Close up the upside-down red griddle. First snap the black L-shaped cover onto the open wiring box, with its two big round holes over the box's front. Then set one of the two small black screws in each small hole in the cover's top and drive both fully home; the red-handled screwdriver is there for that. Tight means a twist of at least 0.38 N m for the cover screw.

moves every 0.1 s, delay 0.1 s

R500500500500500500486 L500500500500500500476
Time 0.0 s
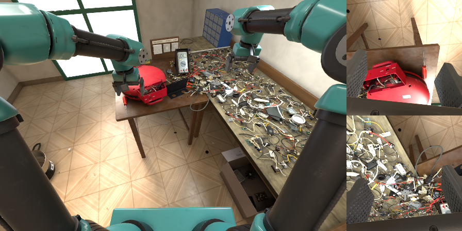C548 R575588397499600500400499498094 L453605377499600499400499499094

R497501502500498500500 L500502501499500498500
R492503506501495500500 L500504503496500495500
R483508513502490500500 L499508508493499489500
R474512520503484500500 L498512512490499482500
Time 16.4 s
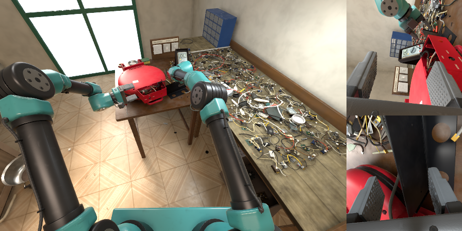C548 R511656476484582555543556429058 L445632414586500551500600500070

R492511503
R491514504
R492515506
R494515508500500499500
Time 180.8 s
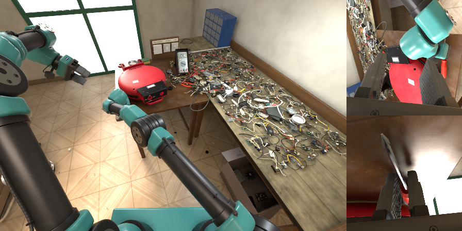C548 R414681430486590542406501467018 L397601398574567495433574505048

hold
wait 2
R500498500
R500496500
R501490498
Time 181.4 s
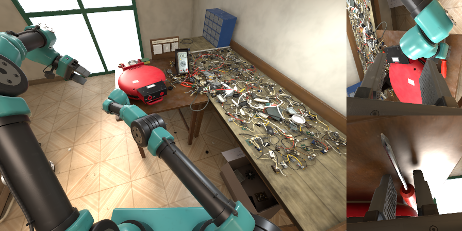C548 R414680430486590542406501467027 L397601398574567495433574505048

R503484497500500500524
R506475494
R510469490
R515462486
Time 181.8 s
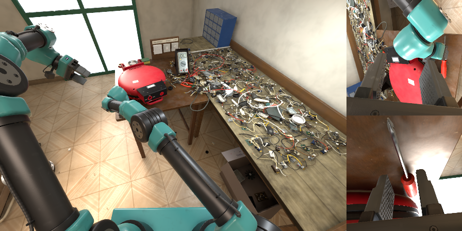C548 R416674428486590542406501467038 L397601398574567495433574505048

R519460483499500500500
R522456482
R522456482
R520459483
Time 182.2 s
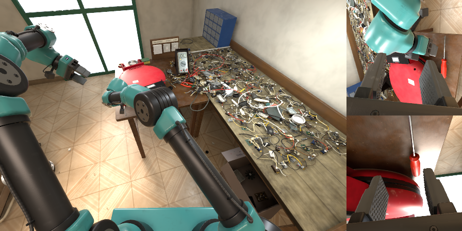C548 R424656421486590542406501467051 L397601398574567495433574505048

R518464484
R514473488
R509483493
R504492496
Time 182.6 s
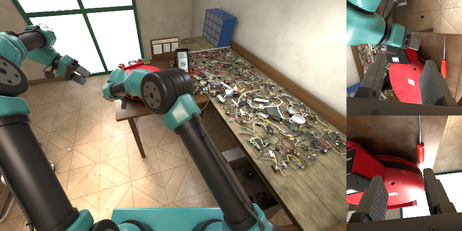C548 R431640414486590542406500467051 L397601398574567495433574505048

hold
R500500500
hold
hold
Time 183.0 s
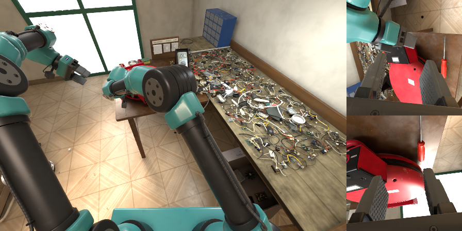C548 R433638413486590541406501467051 L397601398574567495433574505048

hold
hold
hold
hold
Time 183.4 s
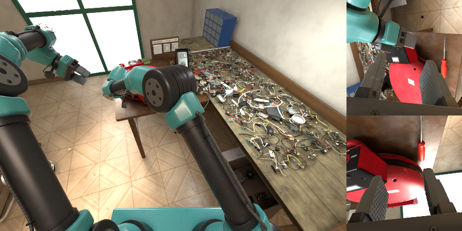C548 R433638413486590541406501467051 L397601398574567495433574505048

hold
hold
hold
hold
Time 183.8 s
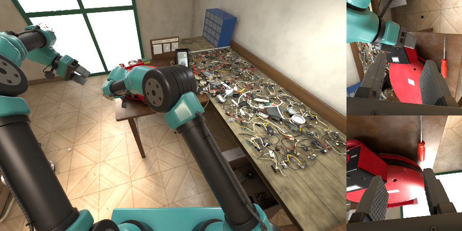C548 R433638413486590541406501467051 L397601398574567495433574505048

done
